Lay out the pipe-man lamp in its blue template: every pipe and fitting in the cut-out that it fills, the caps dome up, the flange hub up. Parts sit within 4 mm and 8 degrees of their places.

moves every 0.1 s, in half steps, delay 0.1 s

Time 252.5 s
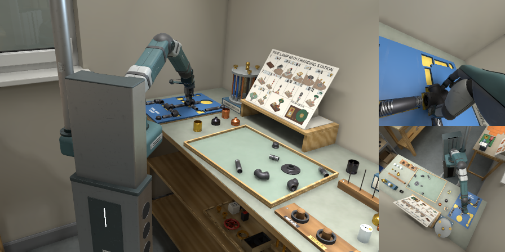C524 R506673727507600499525499597026t515518624i515573625m506545563e474573628

R496508502
R496510502
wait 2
R498502500
R500496500500502502500
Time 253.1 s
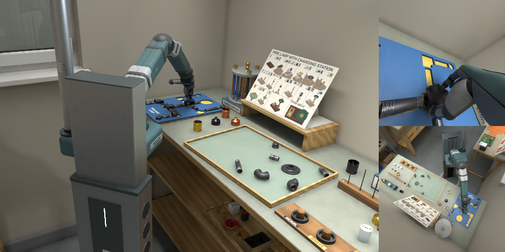C524 R506673727507600500524498597026t515518624i515573625m506545563e474574629

R502496500
R504500498500502502500
R502502500
hold
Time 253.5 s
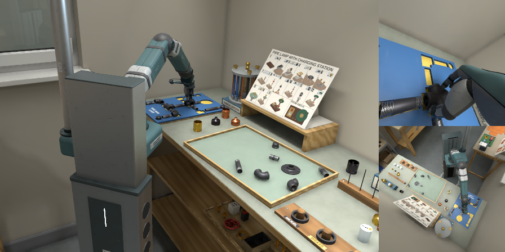C524 R506673727506600500526499597026t515518624i515573625m506545563e474573628

R498502502
R494502502
R494504502500498500500
R494504502
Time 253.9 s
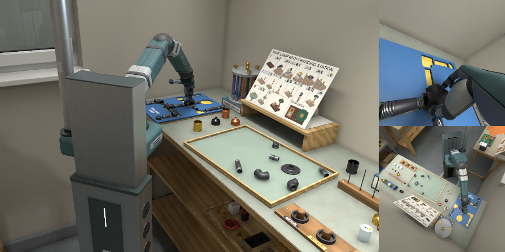C524 R505673727506600500526499597026t515518624i515573625m506545563e474573628

R496506500
R496510502
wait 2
R498502500
R500494500
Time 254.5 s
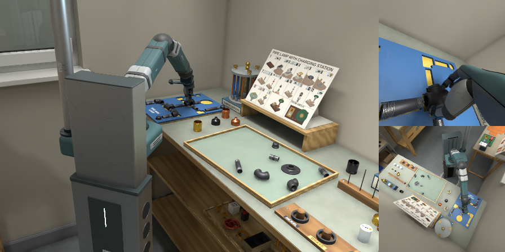C524 R505673727506600500525498597026t515518624i515573625m506545563e474574629

R504496500500500500500
R506500498
hold
R500502500
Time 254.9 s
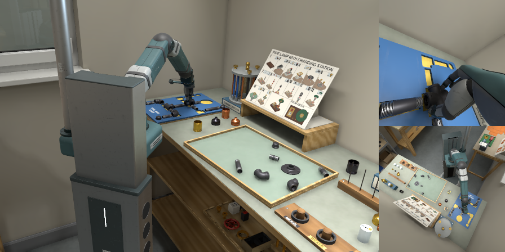C524 R506673727507600500525499597026t515518624i515573625m506545563e474573628

R496502502
R494502502500498500500
R494502502
R496504502
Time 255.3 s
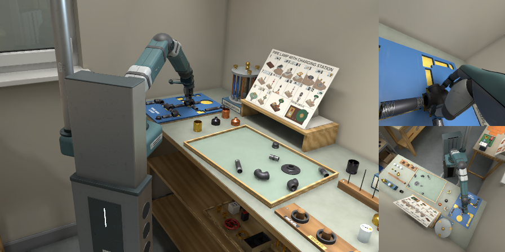C524 R505673727507600500525498597026t515518624i515573625m506545563e474573628

R498506502
R496508502
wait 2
Rt502514497i502487497
R498504500t501505499i501495499
R498500500t500499500i500501500
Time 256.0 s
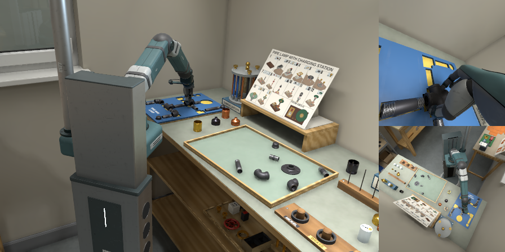C524 R505673728507600500525498597027t515517624i515573625m506545563e474573629

R496496500t500497500i500503500
Rt500495500i500505500
R498496502t500493500i500508500m500499505
Rt501494500m500498507
